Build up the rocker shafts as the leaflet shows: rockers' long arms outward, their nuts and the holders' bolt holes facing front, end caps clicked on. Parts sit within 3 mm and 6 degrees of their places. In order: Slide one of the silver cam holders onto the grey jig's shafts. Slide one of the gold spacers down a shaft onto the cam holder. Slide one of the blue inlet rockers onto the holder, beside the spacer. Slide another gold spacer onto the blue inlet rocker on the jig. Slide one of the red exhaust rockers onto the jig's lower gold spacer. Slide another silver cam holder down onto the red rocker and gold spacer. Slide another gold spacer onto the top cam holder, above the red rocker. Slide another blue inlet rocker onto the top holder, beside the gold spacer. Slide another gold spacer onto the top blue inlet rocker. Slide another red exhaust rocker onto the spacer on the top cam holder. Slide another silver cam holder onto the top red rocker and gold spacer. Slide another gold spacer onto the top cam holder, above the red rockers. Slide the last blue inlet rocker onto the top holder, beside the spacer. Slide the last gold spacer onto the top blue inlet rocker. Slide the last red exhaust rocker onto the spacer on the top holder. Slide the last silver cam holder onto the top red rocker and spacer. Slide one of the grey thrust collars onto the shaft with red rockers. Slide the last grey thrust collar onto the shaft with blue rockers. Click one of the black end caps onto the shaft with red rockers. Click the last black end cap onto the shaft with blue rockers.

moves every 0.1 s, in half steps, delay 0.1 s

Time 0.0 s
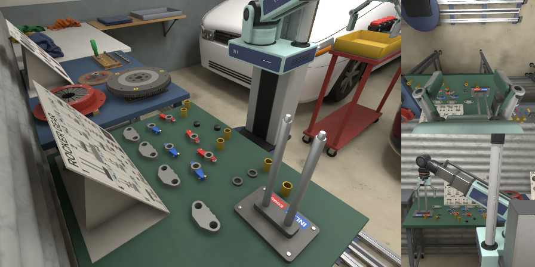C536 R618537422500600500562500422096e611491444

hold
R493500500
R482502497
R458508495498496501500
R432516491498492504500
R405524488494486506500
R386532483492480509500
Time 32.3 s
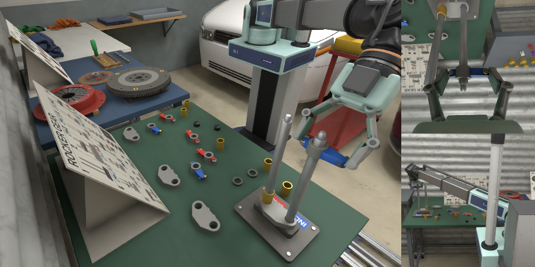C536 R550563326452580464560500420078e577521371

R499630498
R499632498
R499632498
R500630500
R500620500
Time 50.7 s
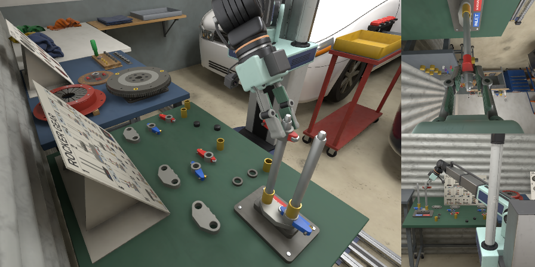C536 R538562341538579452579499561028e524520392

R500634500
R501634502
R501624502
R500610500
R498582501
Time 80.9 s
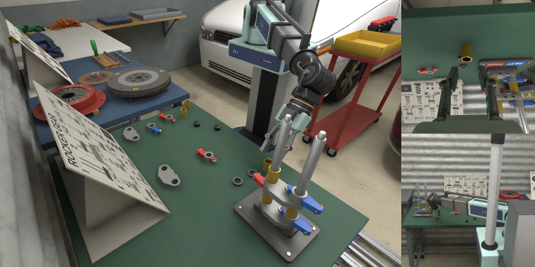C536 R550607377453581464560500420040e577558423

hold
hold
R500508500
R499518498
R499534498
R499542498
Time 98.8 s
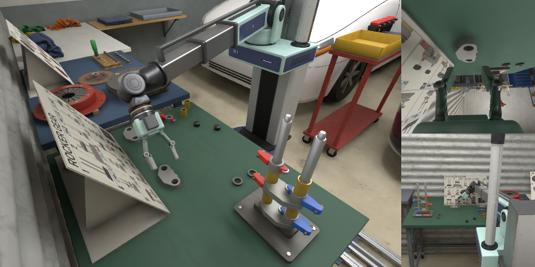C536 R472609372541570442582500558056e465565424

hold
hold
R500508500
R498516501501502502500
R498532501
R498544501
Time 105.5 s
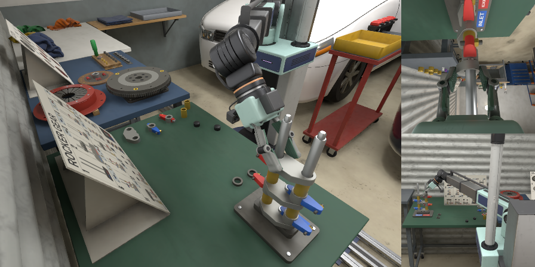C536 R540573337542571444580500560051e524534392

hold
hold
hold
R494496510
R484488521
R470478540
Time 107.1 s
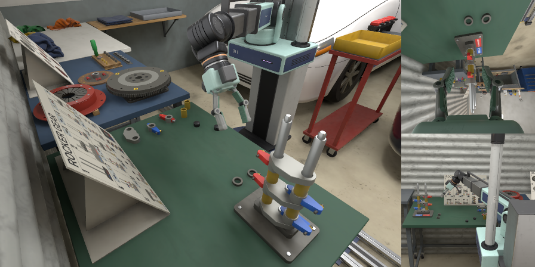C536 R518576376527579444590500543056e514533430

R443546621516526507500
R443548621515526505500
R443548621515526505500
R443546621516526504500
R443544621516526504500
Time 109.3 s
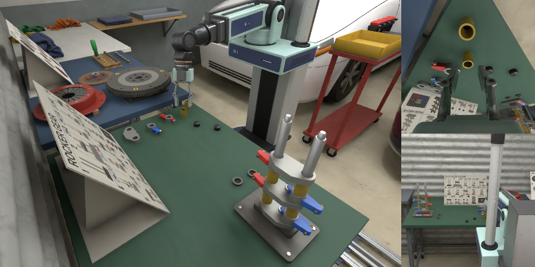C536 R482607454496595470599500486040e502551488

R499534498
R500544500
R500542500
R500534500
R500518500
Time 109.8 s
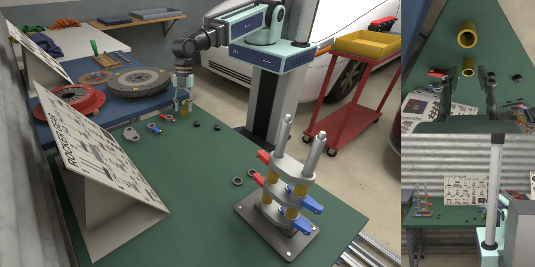C536 R481614454496595469599500486040e502558488

R500510500500500500460
R500502500
hold
R500498500
hold
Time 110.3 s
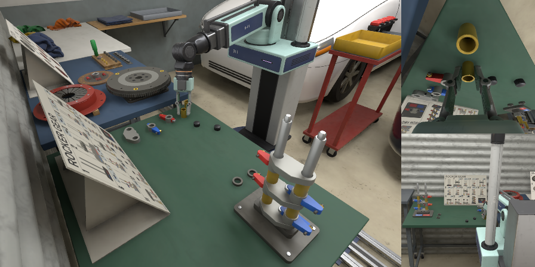C536 R482616454496595469599500486024e502559488

hold
hold
hold
R500488500
R502474499
R506452490
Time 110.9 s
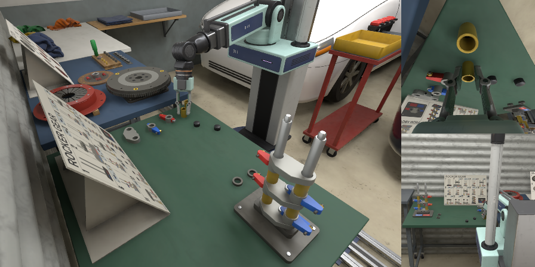C536 R482613454496595470599500486024e502557488

R512436477
R523422452
R535416429
R545416409
R551420401
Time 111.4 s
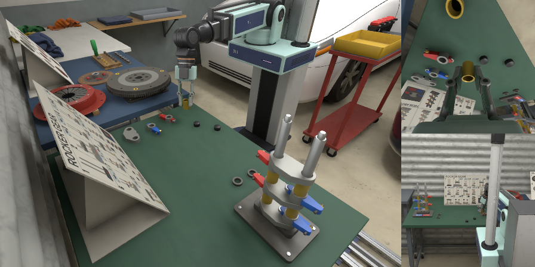C536 R487598443495595470599501486024e506544479

R554426397
R554428394
R553432393
R553432393
R553434393
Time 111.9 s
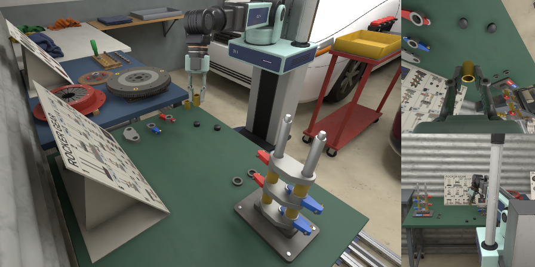C536 R499581418495595470599501486024e514531459

R555432392
R555434392
R555432392
R553434393
R553432393
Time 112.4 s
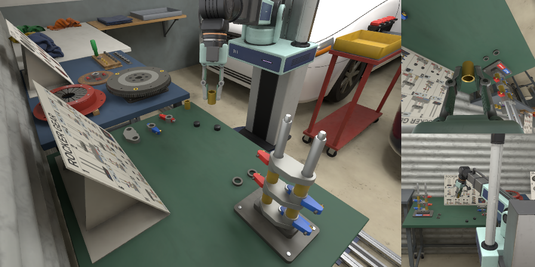C536 R510568397495595470599500486024e523519437

R553434393
R555432392
R555432392
R555432392
R555434392
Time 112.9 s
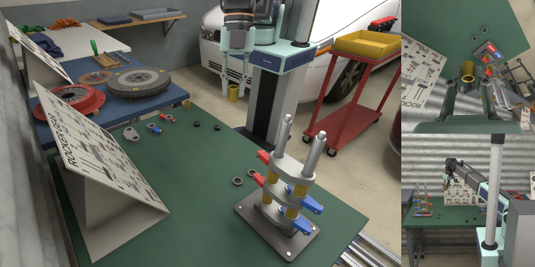C536 R523552372496595470599500486024e531506414

R555436392
R557440391
R557444391
R554456394
R546472404
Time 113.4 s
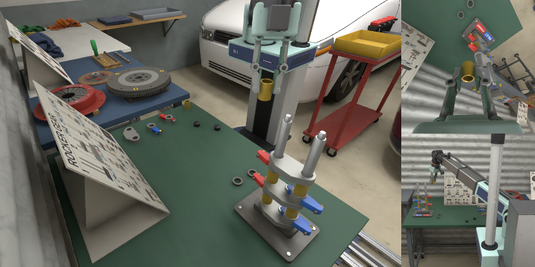C536 R534541351496595470599500486024e541494391

R535490429
R524504454
R514508476
hold
hold
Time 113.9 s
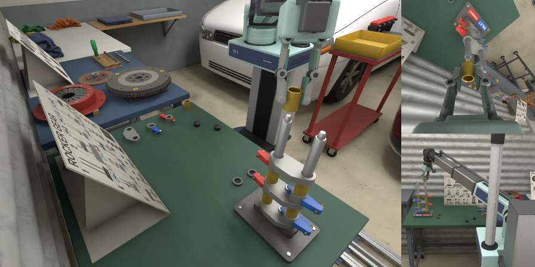C536 R539541340496595470599500486024e545494381

hold
R499510503
R499520503
R499532503
R500536500
R500536500
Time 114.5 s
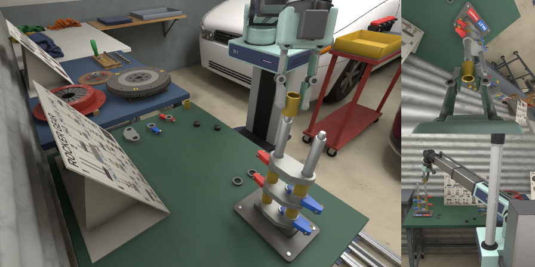C536 R539545340496595470599500486024e545498382

R500538500
R500552500
R500568500
R500582500
R500584500
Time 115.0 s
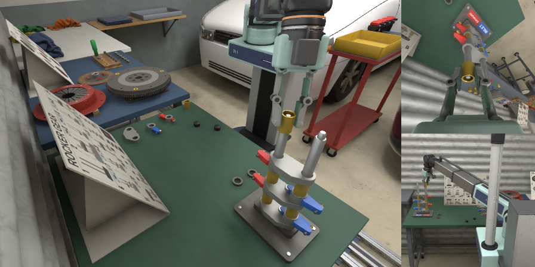C536 R539556340496595470599500486024e545508382

R500568500
R500546500
R500524500
R500512500500500500510
hold
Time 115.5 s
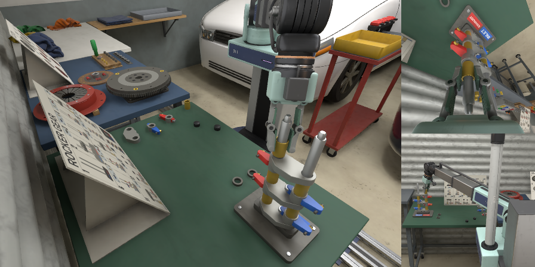C536 R539568340496595470599500486024e545517382

hold
hold
hold
hold
R500488504
R501476509
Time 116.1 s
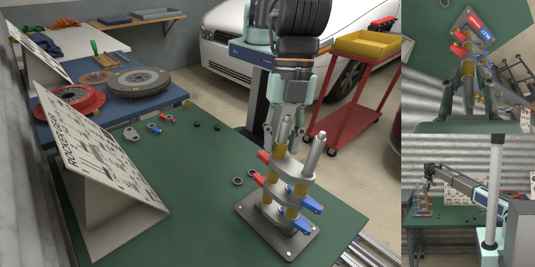C536 R539567340496595470599500486034e545517382

R502458515
R502452520
R500462528499502498500
R496482541497504499500
R482512561496510500500
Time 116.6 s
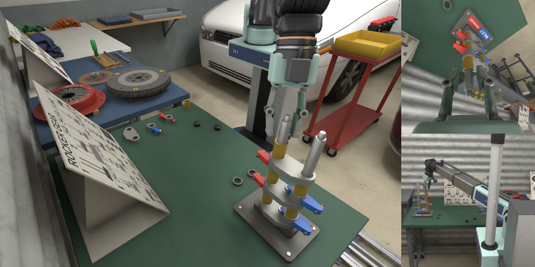C536 R539560345496595469599500485034e545510387

R467532579494514501500
R448548593492516502500
R432556595492518502500
R418558594490520503500
R411556589490520503540
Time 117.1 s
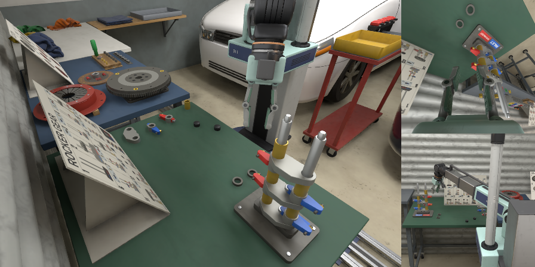C536 R528569364491593465597500474034e539520408

R405554587490520503540
R403552584490520503540
R402552582490520503540
R402552582491522505523
R400550583491522505500
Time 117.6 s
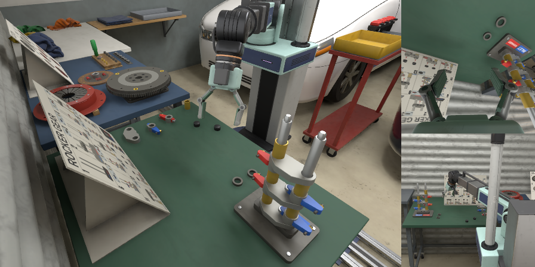C536 R507581382483590460592499460092e526532428

R400550583491522505500
R400550583491520505500
R401552585492520507500
R404550586492520507500
R405550587492520507500
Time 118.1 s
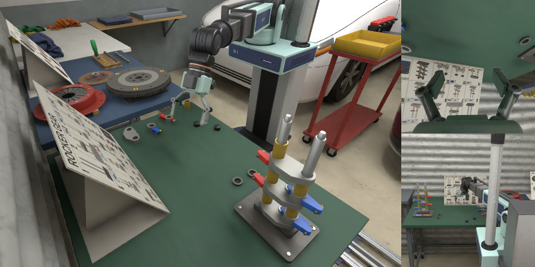C536 R486592400473586457584500446092e513543446

R405550587492520507500
R406552589492520507500
R406550589492520507500
R408550588492520507500
R413548581494520506500
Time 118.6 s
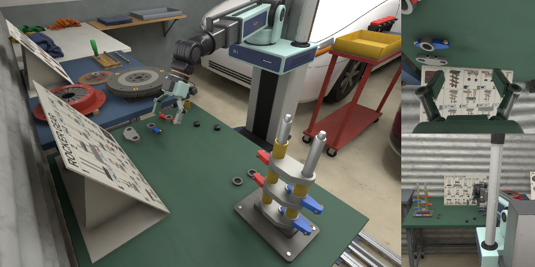C536 R463604421462582457575499434092e502554463

R424546568494516506500
R445538548498512504500
R466530529498508504500
R483518515
hold
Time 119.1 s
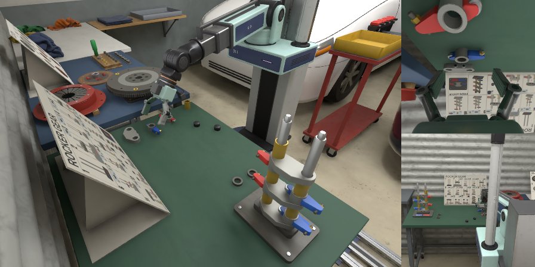C536 R454610429457580457570499428092e495561471

R498502501
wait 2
R502508499
R502518499503500501500
R502534499
R500544500502502499500
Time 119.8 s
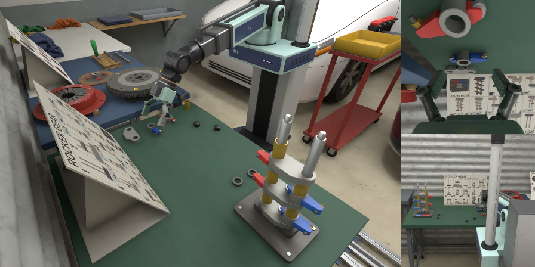C536 R454612429457580458570500428092e495564471

R500542500
R500532500
R500520500
R500510500500500500460
R499502498500500500460
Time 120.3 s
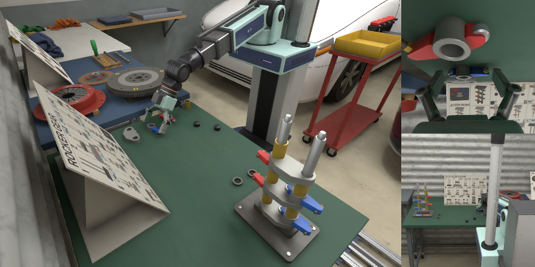C536 R454620429457580459569500428092e495569470

R500498500500500500460
R500498500500500500460
R500498500500500500490
R500498500500500500490
R500500500500500500490
hold
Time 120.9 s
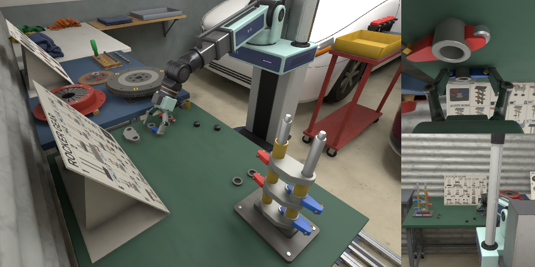C536 R454620429457580459569500428078e495569470

hold
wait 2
R500486500
R502472499
R510454490
R522442478
